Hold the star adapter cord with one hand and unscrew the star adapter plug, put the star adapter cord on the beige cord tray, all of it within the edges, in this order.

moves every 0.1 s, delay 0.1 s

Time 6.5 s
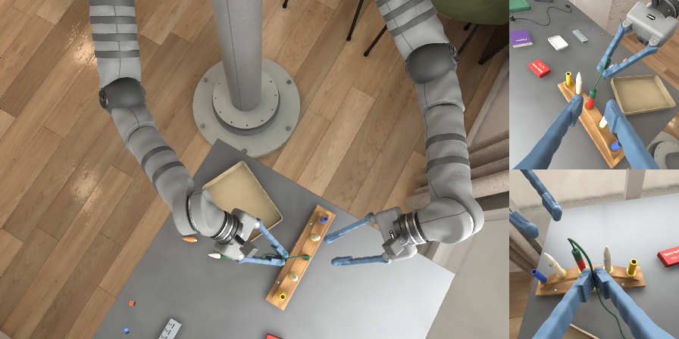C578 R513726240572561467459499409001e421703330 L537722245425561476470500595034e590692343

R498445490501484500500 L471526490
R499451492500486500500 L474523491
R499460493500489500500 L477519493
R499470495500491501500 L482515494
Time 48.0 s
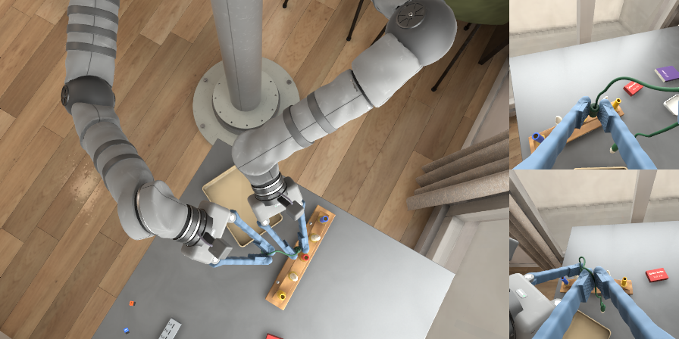C578 R503691245574561469462500408001e409689324 L520714245531561428408500460012e564633328

R489499512500508500500 L489497508500526500500
R489499512500509500500 L489497508500526500500e537498513
R490499513500509499500 L489497508500526500500
R489500513500509499500 L489497508500526500500
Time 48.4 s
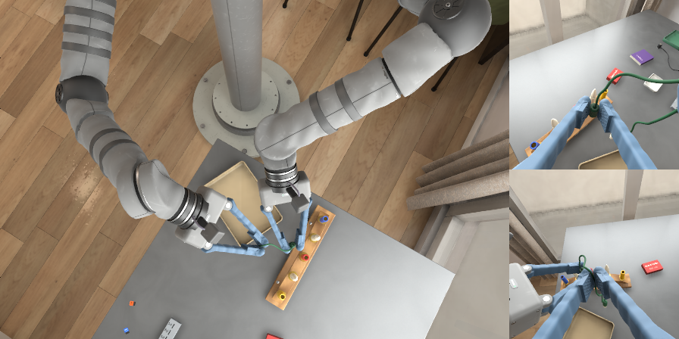C578 R499691249570560462452500412001e403692327 L516713248508561421400500491012e576632332

R490500513500508499500 L489496508500526500500
R489499512500508499500e489512508 L489496508500526500500
R490499513500509499500 L489497509501526501500
R489499512500509499500 L489497509501526501500
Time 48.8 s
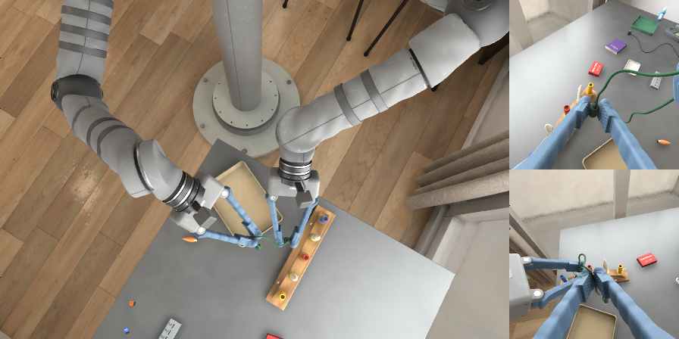C578 R497691252567559456445500416001e400696330 L513712250489562422401501515012e587633337

R489499512500509500500 L489497509500526501500e529508515
R489499512500509500500e486503506 L489497509500526500500e527510515
R490499512500508500500e485499505 L490496509500524500500e524511513
R491500510500507500500e484496504 L492497508500521501500
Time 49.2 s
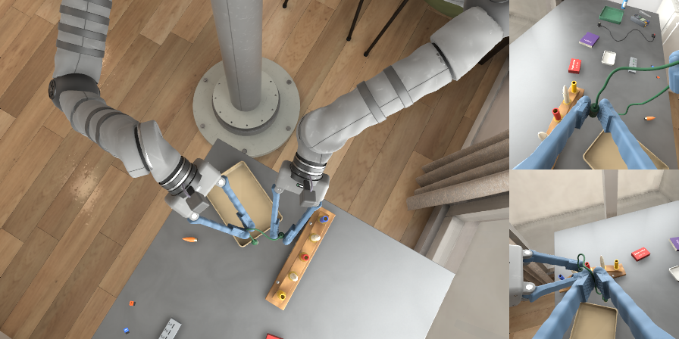C578 R493690256563559449437500422001e396698332 L510711253468562428409501541012e595636341

R494500508500505500500e487496503 L493497506500516501500
hold
R498500502
hold
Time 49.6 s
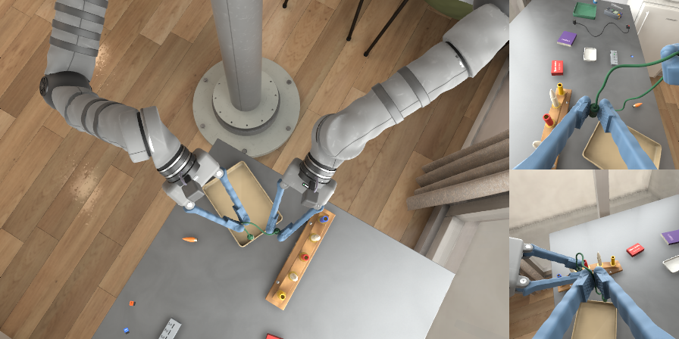C578 R491690259560559446433500426001e393697332 L508711255456562435417500556012e597636343

hold
R500500500
hold
hold
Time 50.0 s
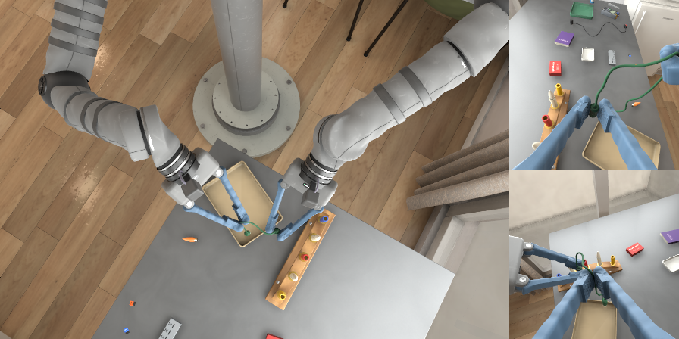C578 R491691259560559446433500426001e393696332 L508711255456562435417500556012e597636343

hold
hold
hold
hold
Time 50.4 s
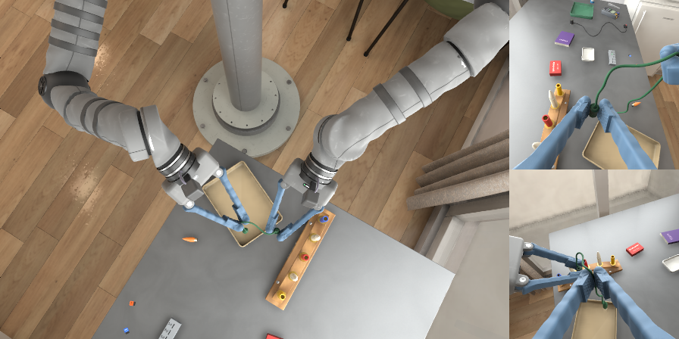C578 R491691259560559446433500426001e393696332 L508711255456562435417500556012e597636343

hold
hold
hold
hold
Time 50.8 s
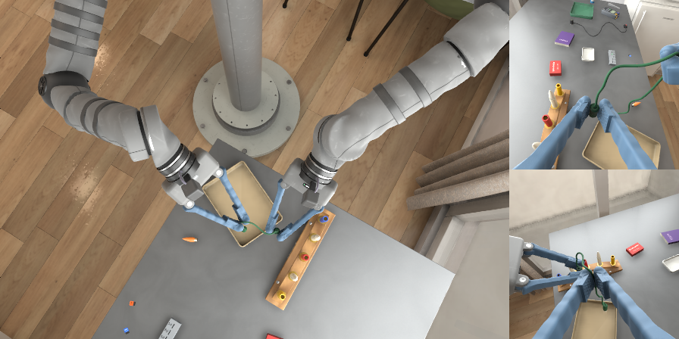C578 R491691259560559446433500426001e393696332 L508711255456562435417500556012e597636343

hold
hold
hold
hold
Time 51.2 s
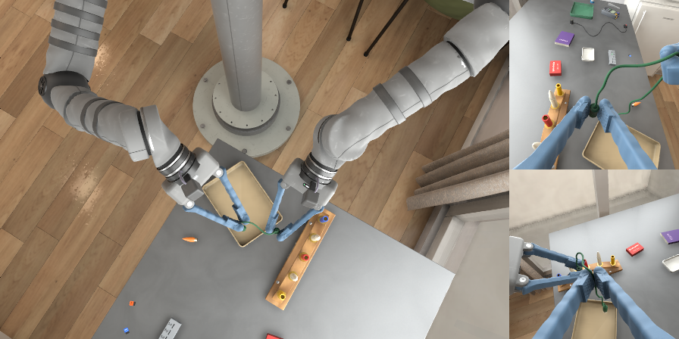C578 R491691259560559446433500426001e393696332 L508711255456562435417500556012e597636343

hold
hold
hold
R500506503500498500500 L501506502
R500513506500495500500 L501512503
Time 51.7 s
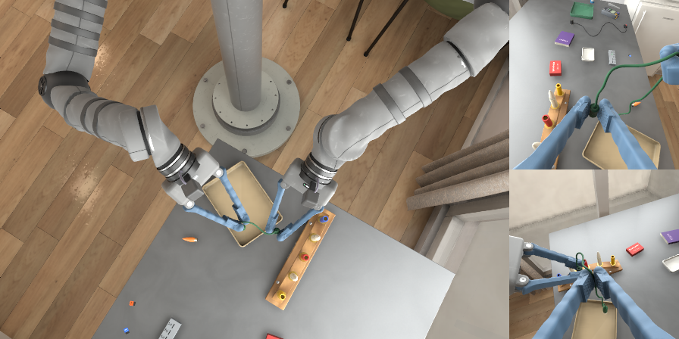C578 R491691259560559446433500426001e392697332 L508711255456562435417500556012e597636343

R499522510500491500500 L501519506
R498528514500489500500 L501523509
R497529520500489500500 L500522513e511529503
R496527527500491500500 L499520518501500500500e511526504
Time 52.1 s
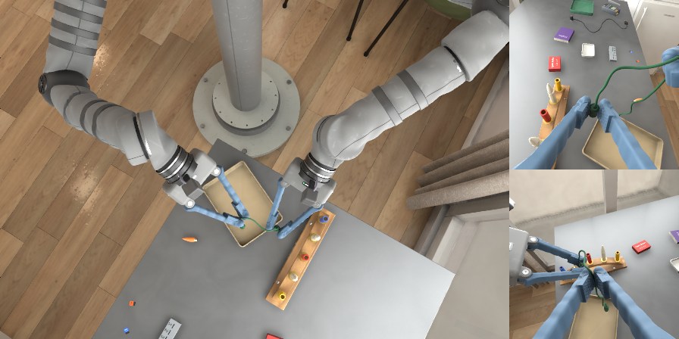C578 R491698263565559452441500419001e389701336 L508717257456562435417500556012e599642343

R495523533501494501500 L499515523501500499500
R494520537 L499511525502500498500
R494521539 L498509526503501498500
R493524540502499502500 L498509525504501498500
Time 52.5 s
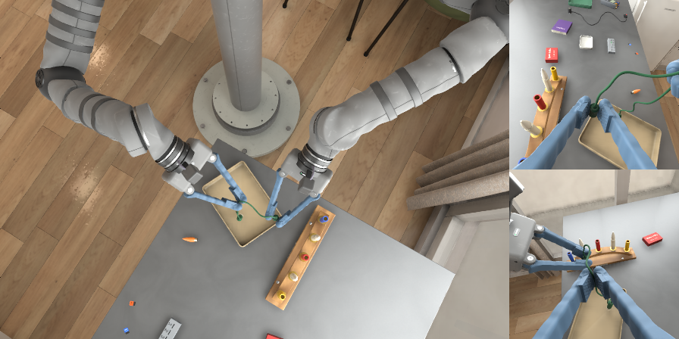C578 R489705273567560456445500417001e384706342 L508721264457564436417500556012e603647345

R493527539 L497510524504500497500
R493529539502500502500 L496511523504500497500
R493532538502500503500 L495512522505500497500e496495497
R494533537502500503500 L494513522505500497500e494495496
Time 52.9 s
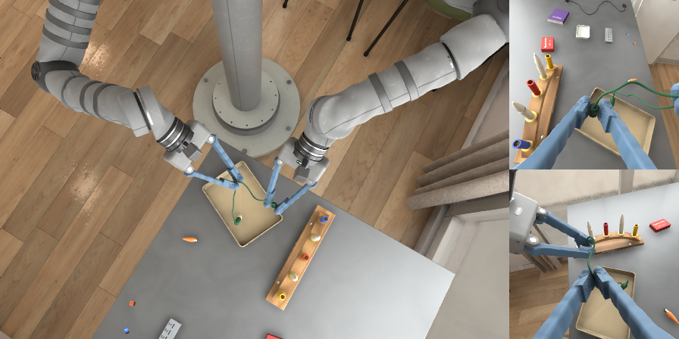C578 R487714285566562457445500416001e378710350 L507724272458567439417500556012e603647345

R494535535502500503500 L493513522505500496500
R494536534502500503500 L492514521505500496500
R493538532503500504500 L490516519506500496500
R491540528504500505500 L488519517507500496500
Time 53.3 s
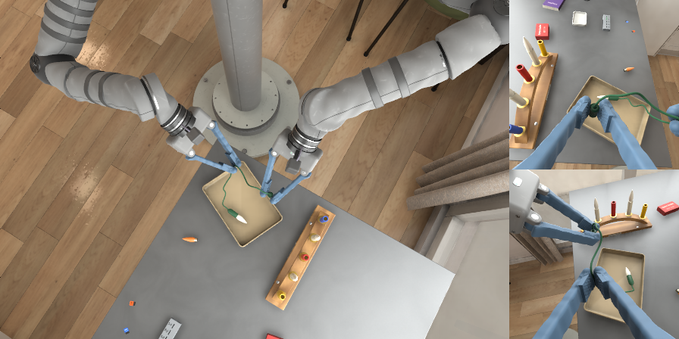C578 R485725296563565458445500417001e374714357 L504729278461572443417500556012e600646343

R489541520504499506500e492510519 L485522511507500495500
R487542512505499507500 L483525505507500495500
R486541502505500507500 L482527498507500495500e468501479
R486539494505500508500 L484529493508500495500
